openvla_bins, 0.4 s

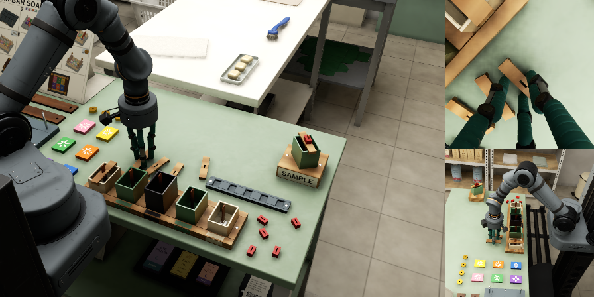R -225 26 1268, -3 77 64, -92 -28 29, 31. Base. Camera 847, 3 -77 -63

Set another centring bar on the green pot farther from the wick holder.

128 127 127 128 128 128 0 128 128 128
